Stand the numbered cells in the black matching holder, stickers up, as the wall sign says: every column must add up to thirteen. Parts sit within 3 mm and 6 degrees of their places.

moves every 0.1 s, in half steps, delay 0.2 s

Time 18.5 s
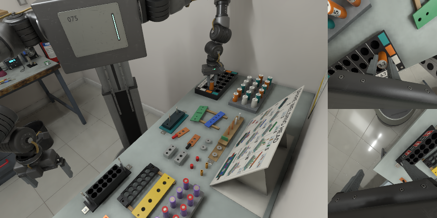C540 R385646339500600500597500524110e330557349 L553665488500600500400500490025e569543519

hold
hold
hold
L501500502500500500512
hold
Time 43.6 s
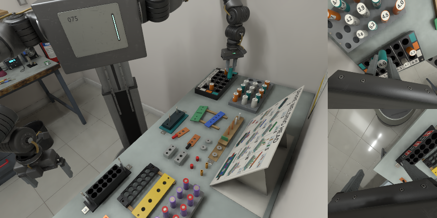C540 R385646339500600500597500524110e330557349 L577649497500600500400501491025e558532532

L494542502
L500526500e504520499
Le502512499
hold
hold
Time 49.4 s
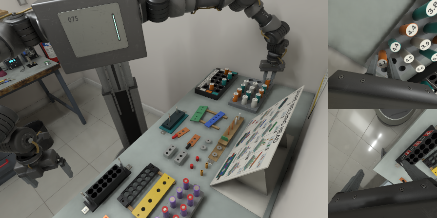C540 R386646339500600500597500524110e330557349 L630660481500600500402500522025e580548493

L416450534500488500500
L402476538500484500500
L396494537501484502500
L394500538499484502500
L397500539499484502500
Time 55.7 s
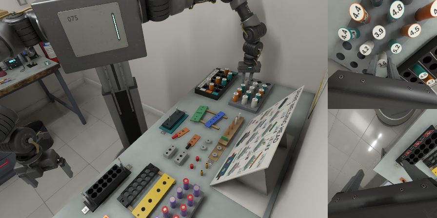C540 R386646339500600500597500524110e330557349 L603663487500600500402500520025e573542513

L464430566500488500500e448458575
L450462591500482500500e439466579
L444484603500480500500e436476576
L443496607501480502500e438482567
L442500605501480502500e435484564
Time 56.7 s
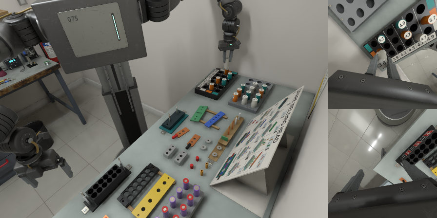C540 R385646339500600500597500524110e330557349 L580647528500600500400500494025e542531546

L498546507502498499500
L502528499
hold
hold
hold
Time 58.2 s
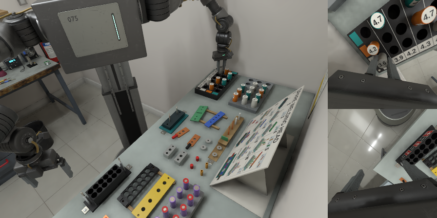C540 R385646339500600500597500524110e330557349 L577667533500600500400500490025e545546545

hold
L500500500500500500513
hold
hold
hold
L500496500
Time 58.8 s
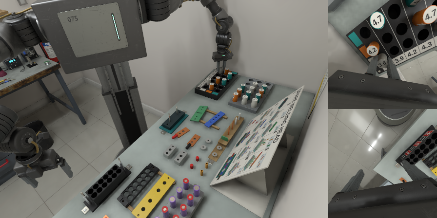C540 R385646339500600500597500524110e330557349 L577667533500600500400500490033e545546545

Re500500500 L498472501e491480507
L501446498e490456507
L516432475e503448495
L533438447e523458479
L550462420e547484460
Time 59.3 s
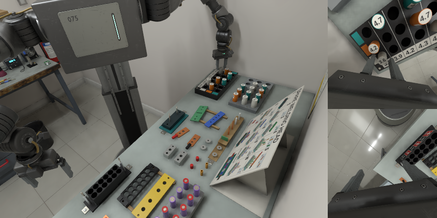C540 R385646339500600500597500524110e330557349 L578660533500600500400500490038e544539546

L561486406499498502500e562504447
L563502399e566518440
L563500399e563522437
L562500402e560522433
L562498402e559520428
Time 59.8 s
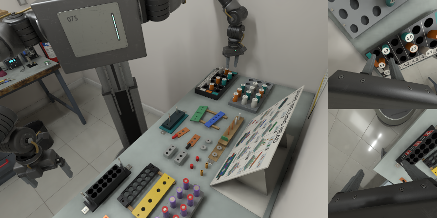C540 R386646339500600500597500524110e330557349 L592653511499600500401499489038e558539533

L560500402e556520424
L560504402501498498500e552520419
L556520412e551526415
L545538429
L528550459
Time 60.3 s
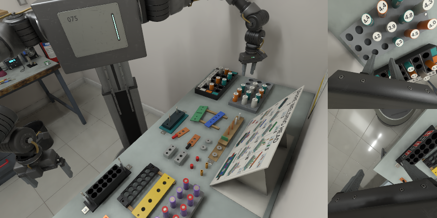C540 R385646339500600500597500524110e330557349 L608654487500600500401500488038e572544513

L509554487500500500500
L501546502e513504459
L499530502e512500468
L499514502
hold
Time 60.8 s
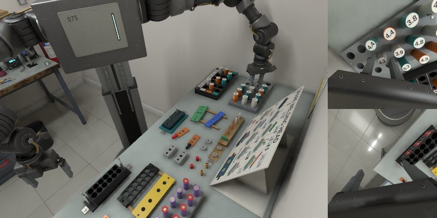C540 R385646339500600500597500524110e330557349 L613666479500600500401500488038e579548499

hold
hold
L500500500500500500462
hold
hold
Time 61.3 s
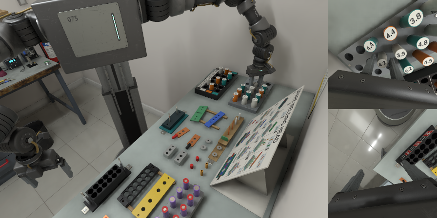C540 R385646339500600500597500524110e330557349 L613667480500600500401500488038e579548498

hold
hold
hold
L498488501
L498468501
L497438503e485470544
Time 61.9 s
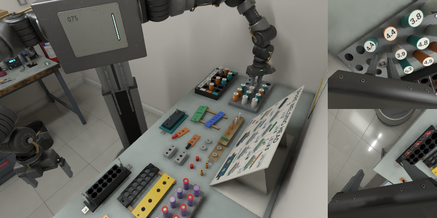C540 R385646339500600500597500524110e330557349 L613667479500600500401500488025e579548499

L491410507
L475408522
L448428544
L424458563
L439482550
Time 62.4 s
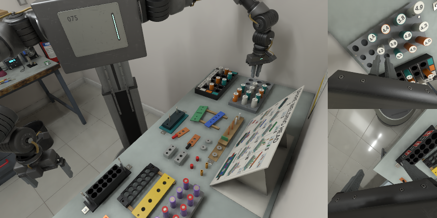C540 R385646339500600500597500524110e330557349 L608648484500600500401500488000e572538514

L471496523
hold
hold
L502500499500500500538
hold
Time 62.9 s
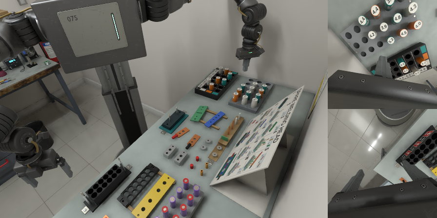C540 R385646339500600500597500524110e330557349 L600646490500600500401500488000e567535522

hold
L498500501
hold
hold
L503500497
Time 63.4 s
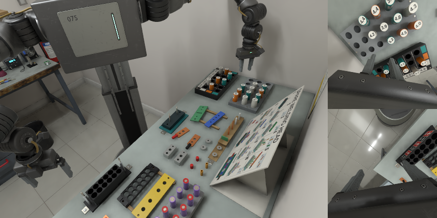C540 R385646339500600500597500524110e330557349 L599646490500600500401500488038e567535522

L513504488
L528510475
L550524457
L563538449
L553556458
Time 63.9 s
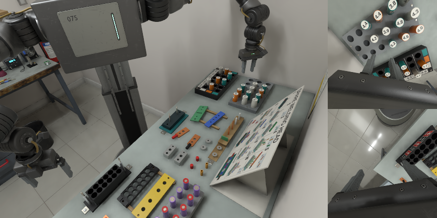C540 R385646339500600500597500524110e330557349 L605648486500600500401500488038e571537516

L532570474500500500500
L512568490
L502556499
L499538502
L500526500
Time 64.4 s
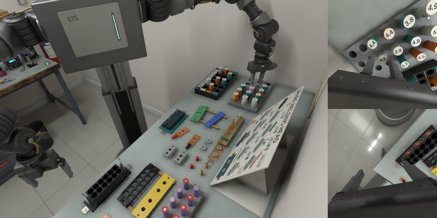C540 R385646339500600500597500524110e330557349 L613664479500600500401500488038e578545500

L500514500
hold
hold
hold
hold
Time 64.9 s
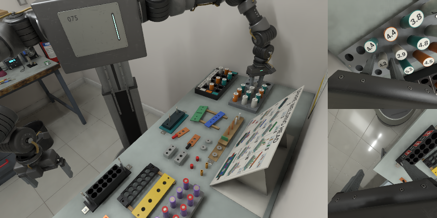C540 R385646339500600500597500524110e330557349 L613667479500600500401500488038e579547497

L500500500500500500462
hold
hold
hold
hold
hold
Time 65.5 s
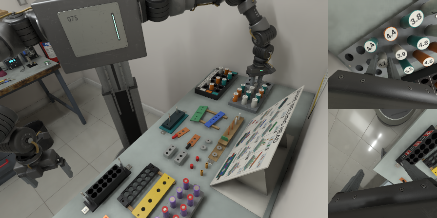C540 R385646339500600500597500524110e330557349 L613667479500600500401500488025e579547497

L498496501
L498476501
L498452501
L495424504
L487404512
L461416532e461460584
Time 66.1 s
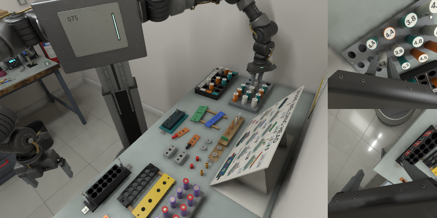C540 R386646339500600500597500524110e330557349 L613659480500600500401500488025e577543503

L434440554
L417470567
L411488575
L408500573e445478571
L409500575e437480573
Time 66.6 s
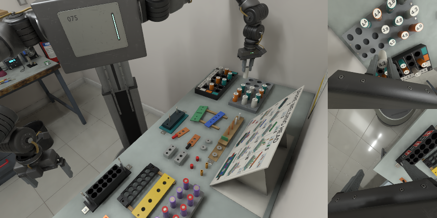C540 R385646339500600500597500524110e330557349 L597645492500600500401500488025e565533524

L408500573
L409500575
L410506573
L417516569e438498553
L441536548e460524536
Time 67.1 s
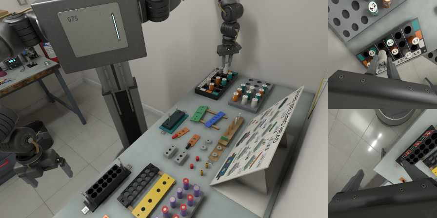C540 R385646339500600500597500524110e330557349 L573646511500600500401500488025e549527540

L468554526e483542521
L490552509
L499536502
L500516500
hold
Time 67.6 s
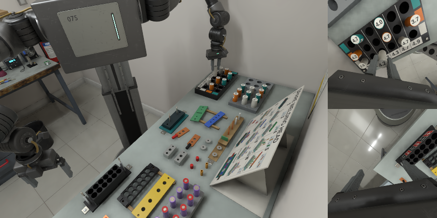C540 R386646339500600500597500524110e330557349 L565657518500600500401500488025e544535545

hold
L500498500
hold
hold
L502512499
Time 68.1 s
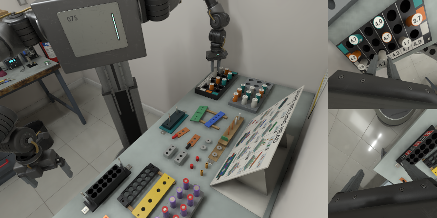C540 R385646339500600500597500524110e330557349 L564657518500600500401500488025e544536545

L502522499
L500534500
L500538500
L500534500
L500524500
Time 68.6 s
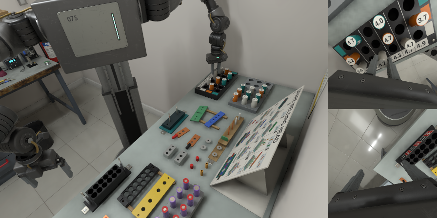C540 R385646339500600500597500524110e330557349 L565664518500600500401500488025e546541544

L500514500
hold
hold
hold
hold
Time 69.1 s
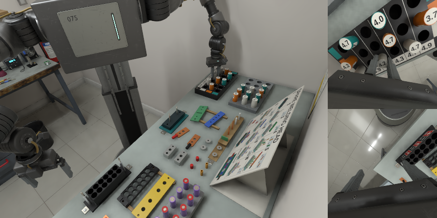C540 R385646339500600500597500524110e330557349 L565667517500600500401500488025e546544544

L500500500500500500513
hold
hold
hold
hold
hold
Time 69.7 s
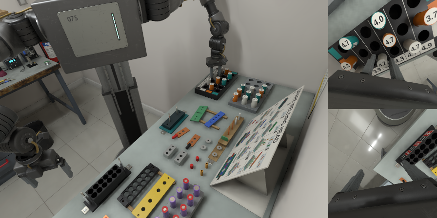C540 R385646339500600500597500524110e330557349 L565667517500600500401500488038e546544544

L498486501
L498460501e490466507
L512438490500498500500e494454502
L534432472500494500500
L557446451500492500500
L575472435500488500500
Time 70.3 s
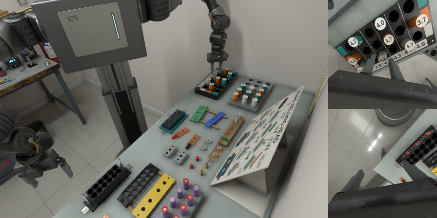C540 R385646339500600500597500524110e330557349 L568657515500600500401500487038e546536544

L588494428500486500500
L592502427500486500500e562524439
L590502427500486500500e558528438
L586500428500486500500e556526433
L585498426500486500500e554524427
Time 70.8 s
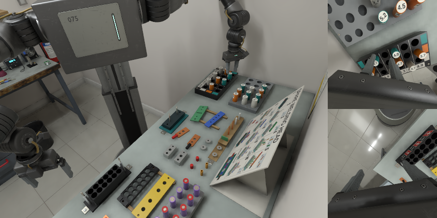C540 R386646339500600500597500524110e330557349 L589653498500600500403500475038e561538530

L585500426500486500500
L589500425499486498500
L588500430502486499500
L581510434500488500500
L569530441500490500500
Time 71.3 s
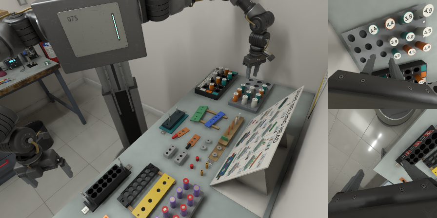C540 R385646339500600500597500524110e330557349 L612653480499600500407499463038e574544509

L548546462501492498500
L524556481
L506552498
L499538502
L497522503
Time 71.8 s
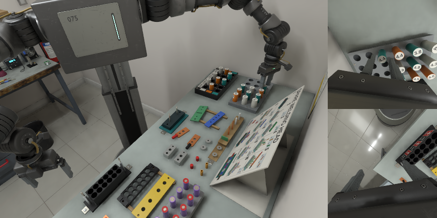C540 R386646339500600500597500524110e330557349 L623664471500600501409500458038e581550489

hold
hold
hold
L500500500500500500462
hold
hold
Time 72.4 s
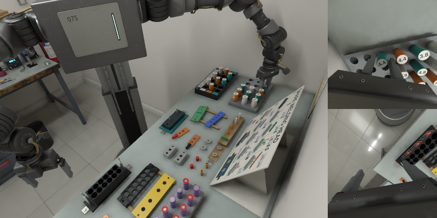C540 R385646339500600500597500524110e330557349 L622667472500600500409500458038e582551488

hold
L500496500
L500476500
L498452501
L492422502498502501500
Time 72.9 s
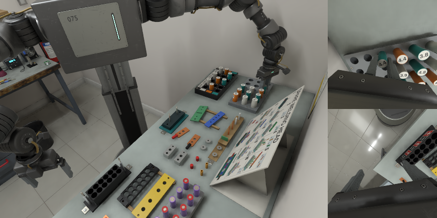C540 R385646339500600500597500524110e330557349 L622666472500600501409500458025e581550489

Re500502500 L481404505e482462569
L449416512500508500500e472460578
L417440517500512500500e466464586
L393470519500516500500e464474579
L386490521501516502500e466480565
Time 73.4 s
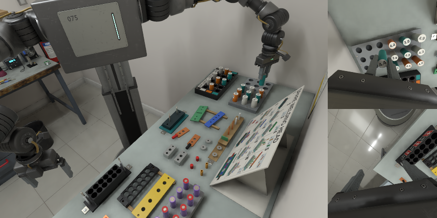C540 R385646339500600500597500524110e330557349 L613647473501600500407501463025e575542507

L381500521501516502500e468482557
L381502521501518502500e467484555
L381500521499518502500
L382502523499516502500
L386508521501516502500
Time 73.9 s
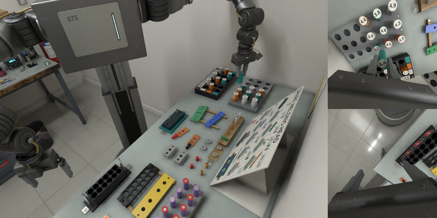C540 R385646339500600500597500524110e330557349 L584646478501600500403501477025e567537522

L393516519501516502500e485502521
L425536513500512500500
L458554507
L485550504
L498536501
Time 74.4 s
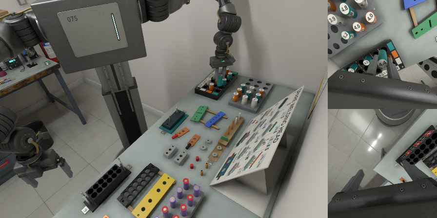C540 R385646339500600500597500524110e330557349 L561652482501600500401501488025e565539525

L500518500
hold
hold
hold
hold
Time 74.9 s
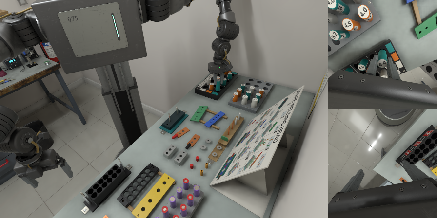C540 R385646339500600500597500524110e330557349 L561657482500600500401500488025e566541523

L500510500
L500520500
L500532500e509520487
L500536500
L500534500
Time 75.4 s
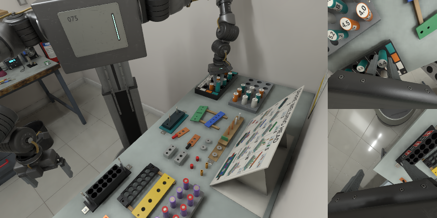C540 R385646339500600500597500524110e330557349 L561661482500600500401500488025e568543521

L498526501e513508473
L500514500e513500480
Le504498493
hold
hold
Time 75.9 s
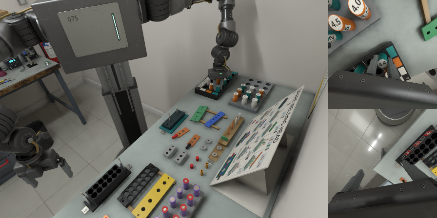C540 R385646339500600500597500524110e330557349 L561667482500600500401500488025e571545516

hold
L500500500501500502513
hold
hold
hold
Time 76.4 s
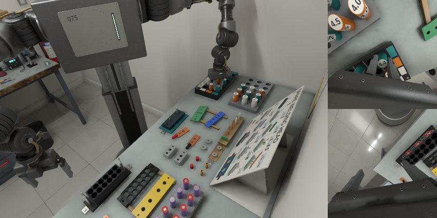C540 R385646339500600500597500524110e330557349 L561667482500600500401500488037e571545516

L500486500
L500462500
L512442499499498498500
L536434496499490498500
L564446492500482500500
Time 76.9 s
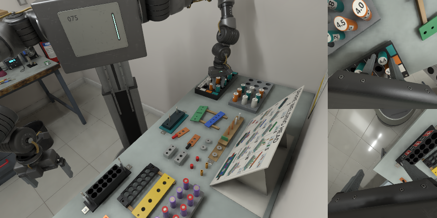C540 R386646339500600500597500524110e330557349 L562660482500600500401500488038e568542520

L590470489501476502500e500492500
L604492486500474500500e510508485
L610502484500472500500e518514474
L598516487500474500500
L578534489500480500500
